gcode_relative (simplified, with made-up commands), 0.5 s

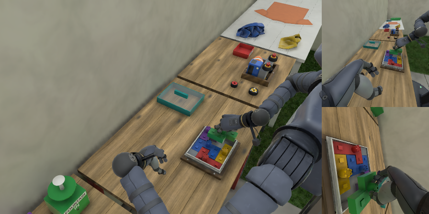R 381 -131 122, 34 -38 -86, 74 67 0, 20, tips 15 29 124, 23 64 125, 6 64 125, -10 42 56, -22 42 51. L 401 301 264, -39 -37 -85, -69 73 0, 34, tips 15 -22 124, 24 -71 125, 6 -71 125, -10 -41 65, -21 -39 60. Base. Camera 50 727 1054, 48 -56 -67, -75 -67 2

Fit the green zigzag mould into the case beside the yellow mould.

T1 G91 G1 X0.4 Y-0.6 Z-15.9 A0.0 B0.0 C-0.2 S5.6
T2 G91 G1 X0.0 Y0.0 Z0.0 A0.0 B0.0 C0.0 S34.1
